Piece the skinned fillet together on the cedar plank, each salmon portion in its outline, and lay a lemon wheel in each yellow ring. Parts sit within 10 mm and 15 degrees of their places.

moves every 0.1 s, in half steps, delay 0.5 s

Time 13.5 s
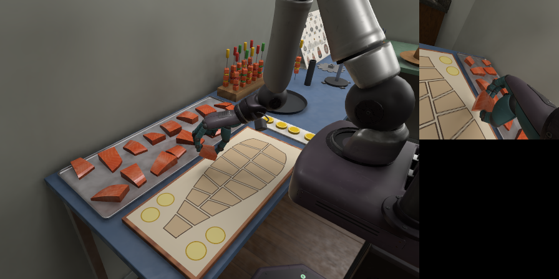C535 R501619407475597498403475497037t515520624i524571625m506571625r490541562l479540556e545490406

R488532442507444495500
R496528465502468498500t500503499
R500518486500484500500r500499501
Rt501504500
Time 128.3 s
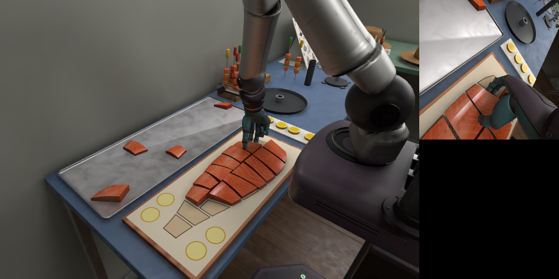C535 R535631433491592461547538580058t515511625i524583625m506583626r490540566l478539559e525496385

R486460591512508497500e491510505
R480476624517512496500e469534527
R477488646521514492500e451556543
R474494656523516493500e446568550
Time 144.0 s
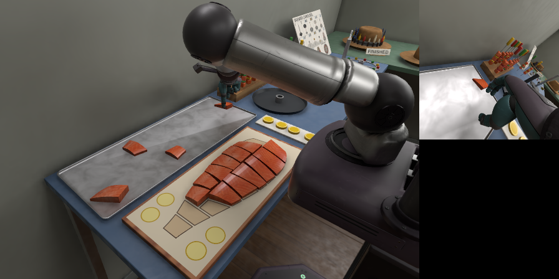C535 R517618489502599512518488598052t515513624i523580625m506580625r490540566l479540559e501530377

R523534619487574507500
R522546607491566505500
R518548571496546504500e535574595
R512542540500528502500e524556553
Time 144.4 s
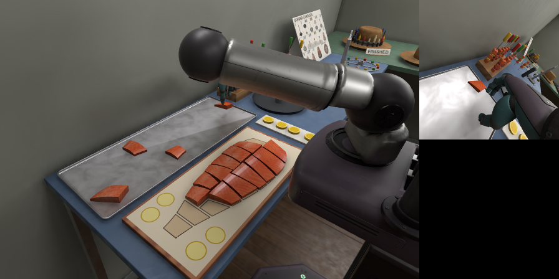C535 R518618495502600507531493595052t515513624i523580625m506580625r490540566l479540559e499541379

R506528515e513532528
hold
hold
hold
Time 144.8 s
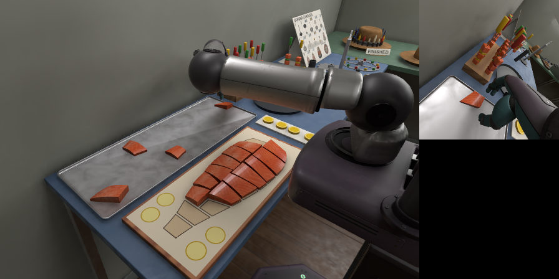C535 R520624513500600500564500576052t515513624i523580625m506580625r490540566l479540559e502557400

R500500500
hold
R500508500
R500530498
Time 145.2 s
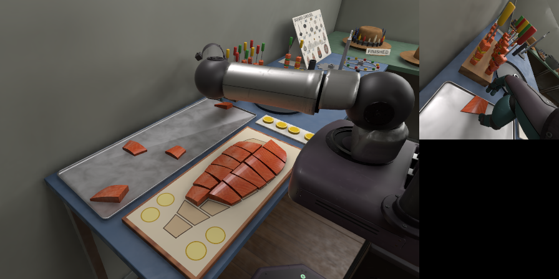C535 R521628516500600500571500571052t515513624i523580625m506580625r490540566l479540559e505564407

R500546498
R500550498
R502540500
R502524500
hold
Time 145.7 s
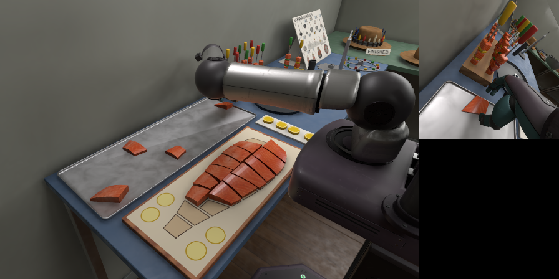C535 R521629516500600500571500571052t515513624i523580625m506580625r490540566l479540559e505564407

R502502498
hold
hold
hold
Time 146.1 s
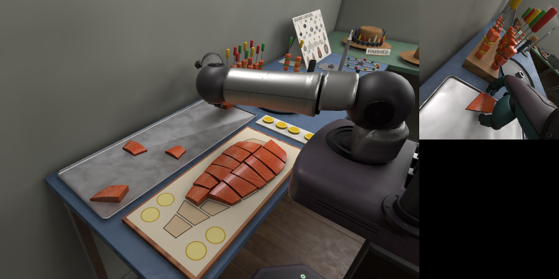C535 R521637516500600500571500571052t515513624i523580625m506580625r490540566l479540559e505568407

hold
hold
hold
R500498498
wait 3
Rt500505500i500495500
Rt500502500i500499500
Rt500504500i500499500m500498500r500500498l500500499
Rt500503500i500498500m500497500r500500497l500500498
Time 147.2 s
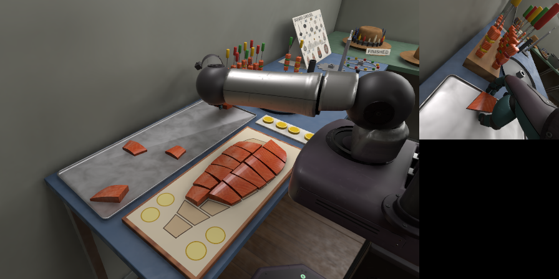C535 R521638516500600500571500571052t515513624i523580625m506581625r490540566l479540559e505568407

Ri500498500l500500497
Rt500502500i500498500r500501498
Rt500502500i500497500m500497500r500501498
hold
Rt500502500l501500499
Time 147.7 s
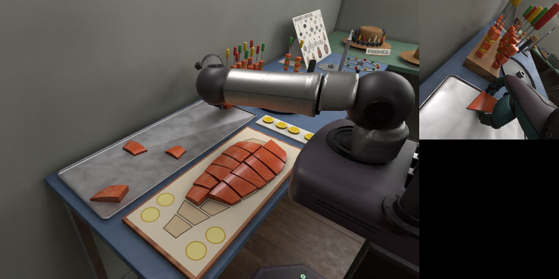C535 R521638516500600500571500571049t515516624i523579625m506580625r490540566l479540559e505568407

Rm500496500
Ri500497499m500496499
Rt500502500
Ri500497500
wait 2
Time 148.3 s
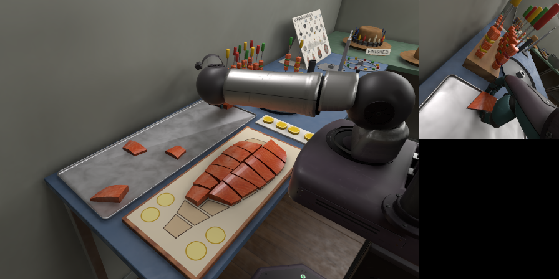C535 R521638516500600500571500571044t515520624i524578626m506579626r490541562l479540556e505568407

Ri500497500
Rm500496499
hold
Rt500502499i500496499
hold
Rt500502500
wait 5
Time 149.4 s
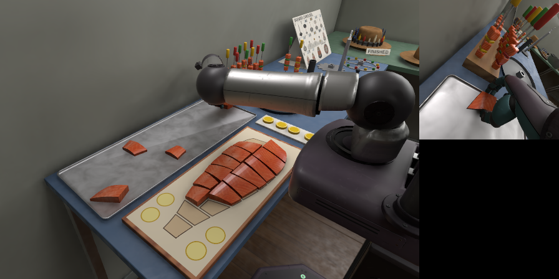C535 R521638516500600500571500571042t515521624i524577625m506578625r490541562l479540556e505568407

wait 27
Re500490504
Re501470510
R500498498e502456514
Re504450515
Re505456513
R498496498
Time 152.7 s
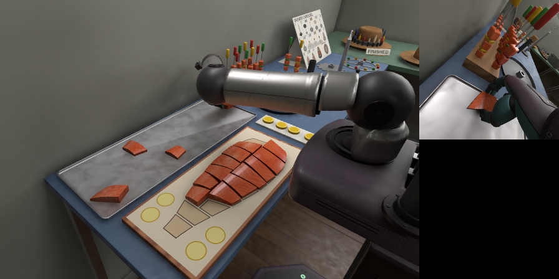C535 R521638516500600500571500571042t515521624i524577625m506578625r490541562l479540556e505568407

R498484498
R498466498e502468502
R495442491500496500500e497452490
R490424483500492500500m500497500e493442477
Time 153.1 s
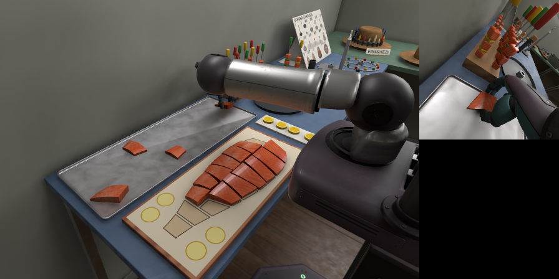C535 R521638516500600500571500571042t515521624i524576625m506578625r490541562l479540556e506562409

R471418458502478498500t500502499i500499500e480434443
R446426427502462498500e472424406
R427444397507444495500t500499500r500499504l500499504
R418466376511430493500t500501500r500499503l500500503
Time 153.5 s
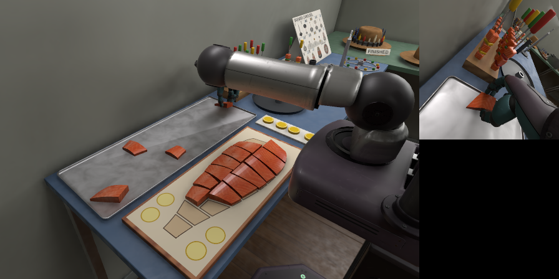C535 R520635516500600500571500571038t515522624i524574625m506575625r490541562l479540556e506557410

R417484362517420492500r500500501l500500501
R424494354525412493500t500501501i500497501m500497501r500500502l500500501
R438500352529410495500t500501500i500500501m500499500r500500501
R453502350532408498500t500502500i500499500m500499500r500500499l500500499
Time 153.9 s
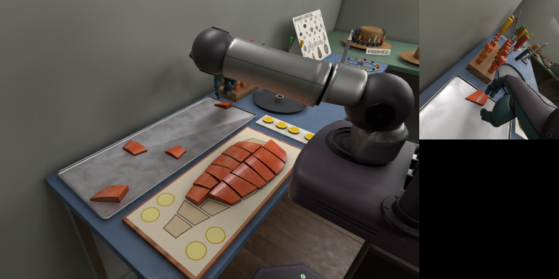C535 R514622509500600501560499580035t515524624i524573625m506573625r490541562l479540556e503546402

R463500347534406500500i500498500m500499500r500500501l501500500
R470496344534404506500t499499500m500498500l500500501
R474494338527400511500
R480496337517398512500
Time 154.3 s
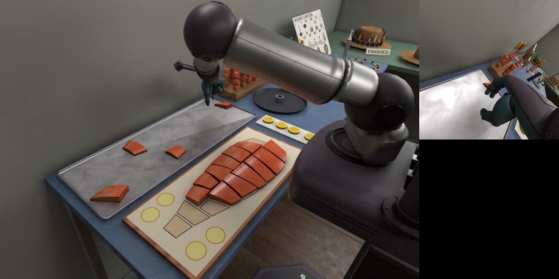C535 R501619487501599512517488598033t515524624i524571625m506572625r490540565l479539559e502530378

R489498336507398511500
R499498337497398506500e530478538
R506498340492398497500
R512500342489400487500
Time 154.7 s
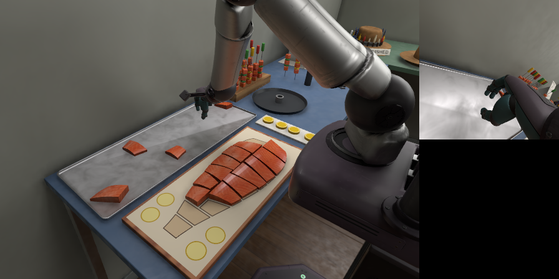C535 R495620462491595529466470589030t515525624i524570626m506570625r490540566l479539559e514506377

R516500345489400477500
R518500345491400471500
R522500347496400465500
R523500348502398464500e541460456
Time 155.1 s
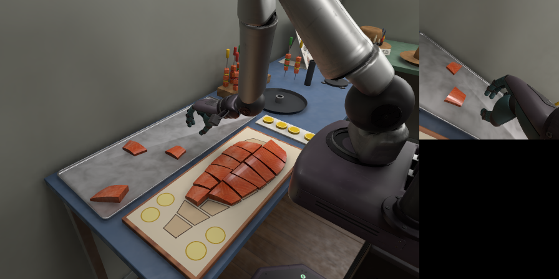C535 R492619435471593523424463554031t515524624i524569626m506570625r490540566l478539560e522499384

R523504352508400467500
R524510358511402471500
R523518372510412479500
R520526394510424487500
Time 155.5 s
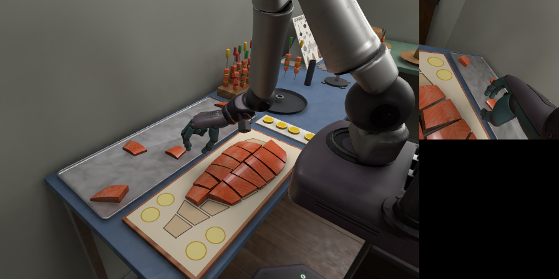C535 R493619407476597502403476504031t515524624i524569626m506570625r490540566l478539560e529493384

R515530421505444493500
R512530451502464496500
R507524475500480498500
hold
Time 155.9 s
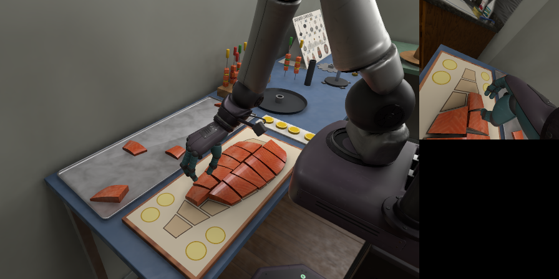C535 R498620381495600498414494449031t515524624i524569626m506570625r490540566l478539560e535487376

R502506496
hold
R502500500
hold
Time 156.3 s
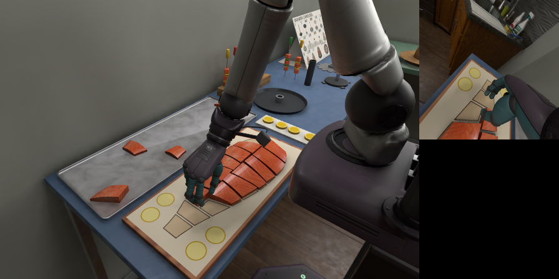C535 R500625368500600500434500425031t515524624i524569626m506570625r490540566l478539560e532489372

hold
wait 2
R504500502
hold
hold
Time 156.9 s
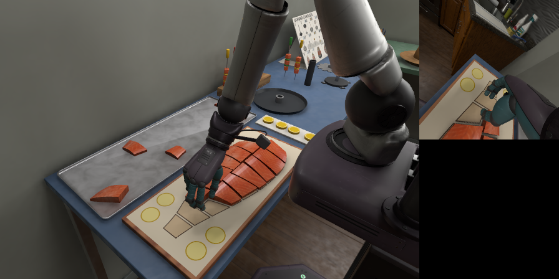C535 R500626367500600500436500423031t515524624i524569626m506570625r490540566l478539560e530490371

R502498502
hold
hold
R502486500t500493500i500507500m500506500
R502474500t500491500i500509500m500509500
R504476500
R504484500
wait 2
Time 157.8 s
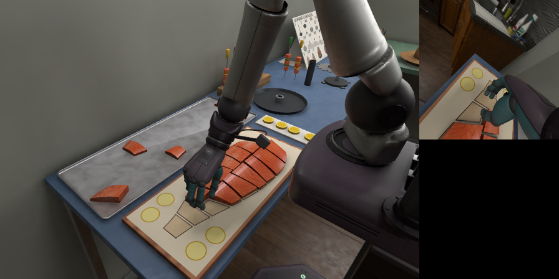C535 R500626367500600500436500423031t515524624i524569626m506570625r490540566l478539560e530491372

hold
R501486512500508500500t500498500i500502500m500502500
R499474530500522502500
R494466566495544506500m500501500
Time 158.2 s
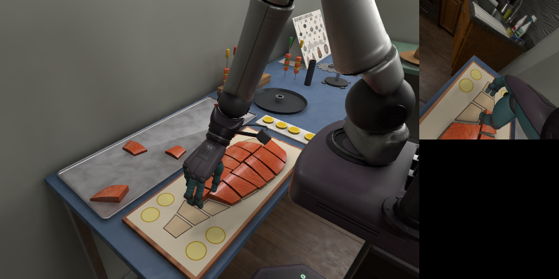C535 R500623367500600500436500423048t515516624i524578626m506578625r490540566l478539560e533488371

R488468601493568511500
R485476631488586521500e501502542
R485486647484596530500e480520554
R486494653487600543500e456540563
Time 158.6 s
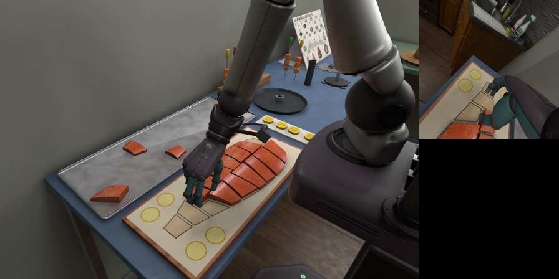C535 R500622368500600500435500424050t515515624i524579626m506580625r490540566l478539560e534488371

R488498658492602549500e444556570
R492500660500602550500e436566567
R493502662509602547500e433572557
R496502661514602540500e439566537
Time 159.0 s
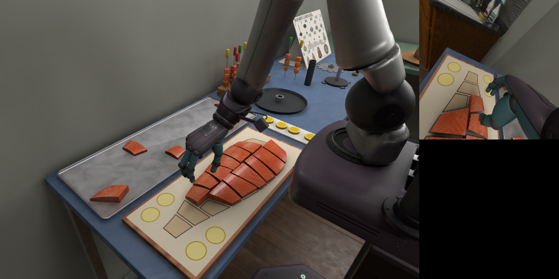C535 R497617384492600496411491455052t515514624i524580626m506580625r490540566l478539560e538485376

R498502661516604532500e450554518
R500500659514606518500
R500500659507606507500
R502498655494604495500
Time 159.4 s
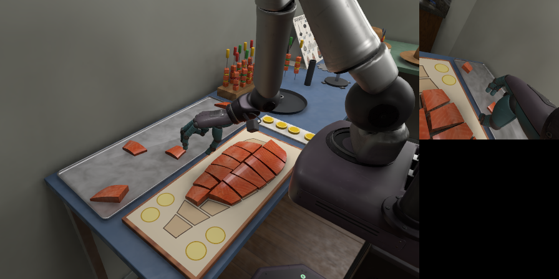C535 R493617410465594503407465511052t515514624i524580626m506580625r490540566l478539560e530493387

R507496652483600490500
R508496626475586491500
R509496596474566495500e486506468
R509498576476552497500
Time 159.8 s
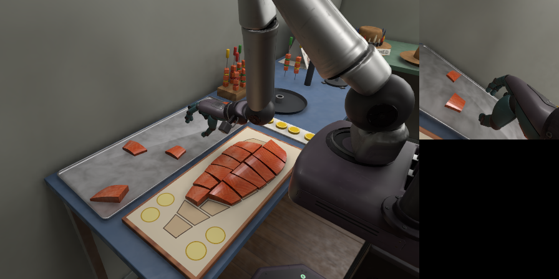C535 R492617439461586534435449556052t515514624i524580626m506580625r490540566l478539560e522502391

R508496567478546497500e472524477
R510496570478544499500e485518506
R516496574476546501500e512504554
R523496579473548503500e539494595
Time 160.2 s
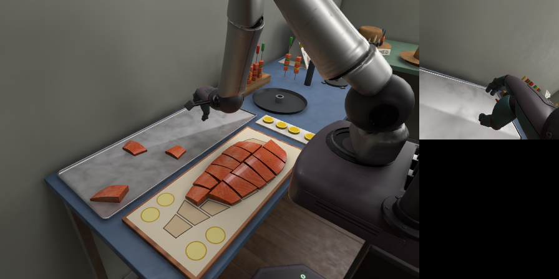C535 R495617464487590541472457586052t515514624i524580626m506580625r490540566l478539560e521501388

R531498582471550505500
R544498594469558507500
R562500612469572510500
R578508626468578512500
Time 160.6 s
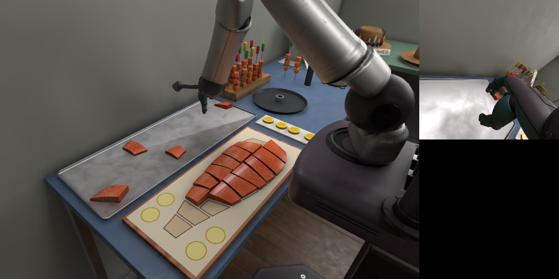C535 R497617476499595531497469595052t515514624i524580626m506580625r490540566l478539560e518504385

R590520629474580513500e551570631
R588536613483568510500
R572550589491554507500
R553552560496536504500
